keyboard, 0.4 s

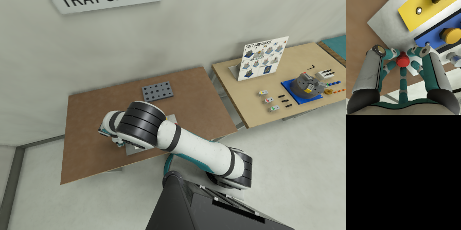R -334 826 183, 1 100 0, 32 0 -95, 39, tips 0 -28 146, 26 -9 146, 16 22 147, -16 22 147, -26 -8 146. Base. Head 18 66. Camera 875, 0 91 41, 100 0 0

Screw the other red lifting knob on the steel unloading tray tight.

> d1 q35 x9 thumb 0 4 0 index -3 0 0 middle -3 -4 0 ring 3 -4 0 little 3 0 0
